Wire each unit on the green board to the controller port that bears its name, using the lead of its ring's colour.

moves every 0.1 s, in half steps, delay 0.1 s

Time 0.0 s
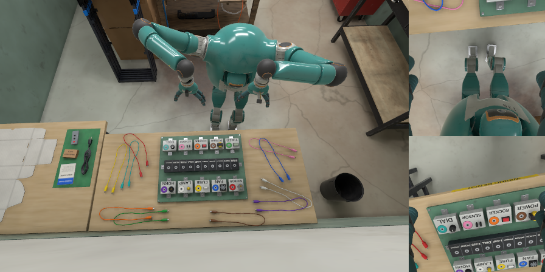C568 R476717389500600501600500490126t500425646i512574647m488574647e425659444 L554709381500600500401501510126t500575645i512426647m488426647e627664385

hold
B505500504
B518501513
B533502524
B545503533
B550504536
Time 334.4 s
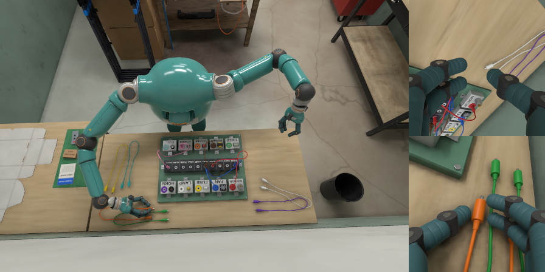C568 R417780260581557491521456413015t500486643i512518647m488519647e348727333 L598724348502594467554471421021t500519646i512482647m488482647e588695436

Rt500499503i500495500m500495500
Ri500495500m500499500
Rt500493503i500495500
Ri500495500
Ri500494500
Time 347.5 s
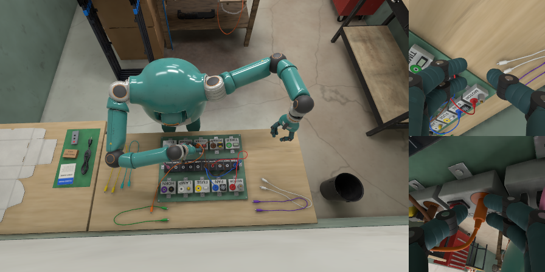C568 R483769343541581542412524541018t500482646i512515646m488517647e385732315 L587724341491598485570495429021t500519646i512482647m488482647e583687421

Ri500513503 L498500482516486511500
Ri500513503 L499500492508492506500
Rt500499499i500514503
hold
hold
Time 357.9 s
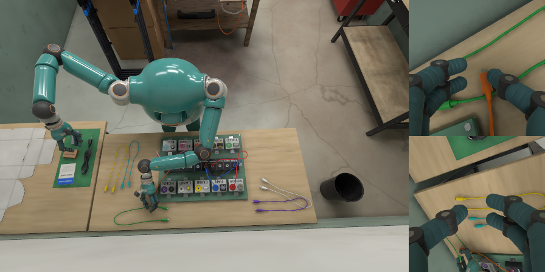C568 R335726328502594467528531591019t500481646i512518647m488518647e322672421 L423776259503558419415544528021t500519646i512482647m488482647e492744326

L498528501500504500500
L498520507500502500500
L501512510
L503516508
L503520503t500503501
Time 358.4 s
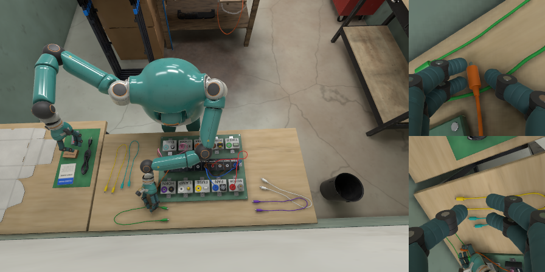C568 R335726328502594467528531591019t500481646i512518647m488518647e322672421 L422780260500557418415544530018t500516645i512482647m488482647e493747328

L505520503t500499501i500504500m500504500
Lt500498501i500505500m500505500
L507518502m500501500
Lt500498501i500505500
Lt500499502i500505500
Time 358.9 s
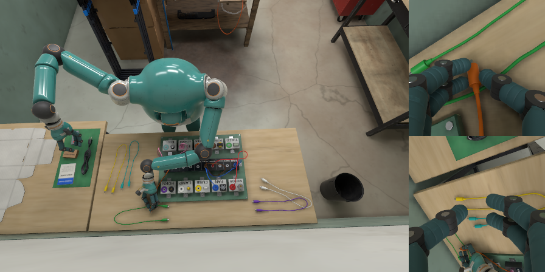C568 R335726328502594467528531591019t500481646i512518647m488518647e322672421 L421781261499557418415543531009t500510644i512486647m488484647e493748329

Lt500499502i500505500
Lt500501502i500505500
Lt500504501i500505500
Li500505500
Li500505500
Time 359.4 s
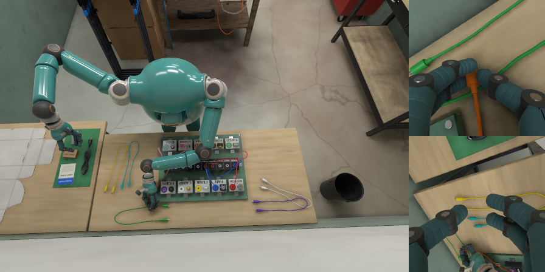C568 R335726328502594467528531591019t500481646i512518647m488518647e322672421 L421781261500557418415543531004t500508644i512493647m488482647e493748329

Li500505500
Li500501499m500502499
Lt500495498i500506497m500508497
Lt500486494i500512494m500515495
L508510497t500481490i500516492m500519493
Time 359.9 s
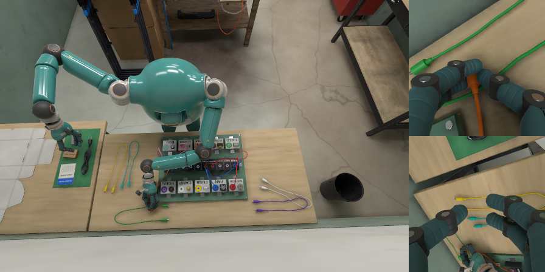C568 R335726328502594467528531591019t500481646i512518647m488518647e322672421 L422782261500557418415543531000t500508643i512498646m488484646e493748329

L508488497i500514492m500518493
L506466498e504480488
L501448497t500486493i500511494m500516494e503472484
L500448500t500491496i500506497m500512496e502476487
L498470501t500495498i500503498m500509497
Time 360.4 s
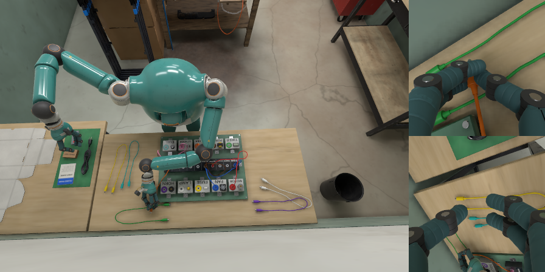C568 R335726328502594467528531591019t500481646i512518647m488518647e322673421 L423774260501558419415544530000t500506643i512501644m488484647e494745327

L500492500
L500500500
hold
L500496500
L501480502
L506458504503500501500
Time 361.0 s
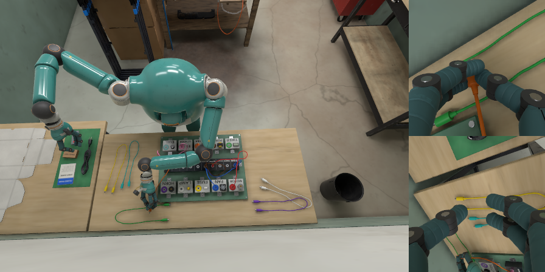C568 R335726328502594467528531591019t500481646i512518647m488518647e322673421 L423771260501558419415544530000t500506643i512500645m488484647e494743326

L523436513512500504500
L545424523524498509500e538472481
L566424535534496514500t500492497i500506498e549474482
L582430545541494516500t500490496i500507497m500511496e555484488
L594446549545492515500t500488494i500509496m500513495e560486491
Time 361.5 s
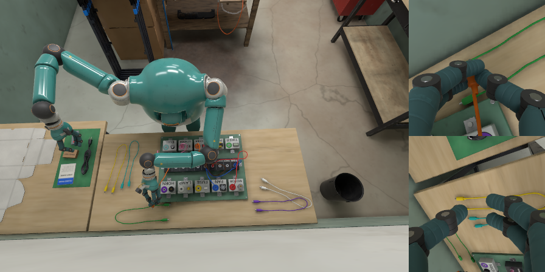C568 R335726328502594467528531591019t500481646i512518647m488518647e322672421 L432754266497570429412532535000t500506643i512500645m488484647e502737322

L601456551549490513500t500486492i500511494m500515494e578466487
L605472552553488514500t500484491i500512493m500517493e596450490
L608480553555488513500t500483490i500513492m500519492e607444498
L608490553556486511500e610444508
L609496555560486510500i500513493e614442519
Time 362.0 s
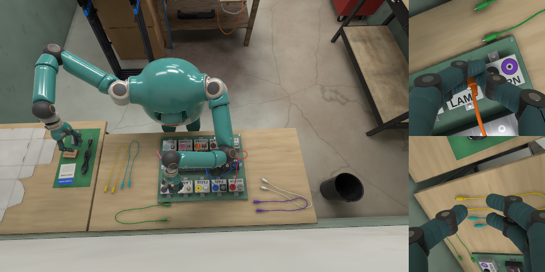C568 R335726328502594467528531591019t500481646i512518647m488518647e322672421 L459744281490593466406502535000t500505643i512501645m488484647e524728320

L609500555559486508500e611442531
L610502554559484506500e606440541
L606510554558484504500e593442547
L605516552556486503500e582442551
L605526550552486500500e569448551
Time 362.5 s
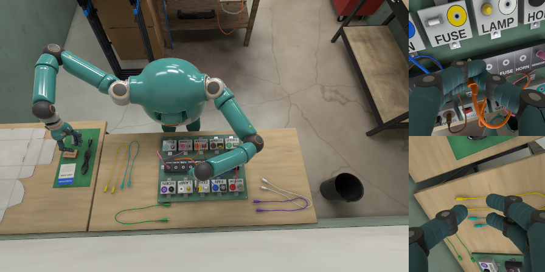C568 R335726328502594467528531591019t500481646i512518647m488518647e322672421 L488744298484597516403481517000t500505643i512502644m488484647e553712329

L600536549548488499500e555460545
L586542543540492500500t500486492i500511494m500517493e539486536
L570548534533494498500t500488494i500509495m500516494
L547548522524496496500t500494497i500505497m500511496
L525546513514498498500t500495498i500503498m500509497
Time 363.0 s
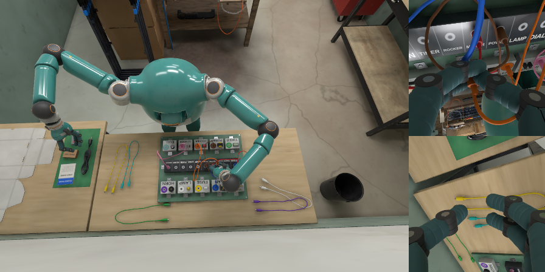C568 R335726328502594467528531591019t500481646i512518647m488518647e322672421 L513754311481583553403478499000t500505643i512501645m488484647e567705341

L510544505508498497500i500504498
L503540501
L500522500
L500508500
hold
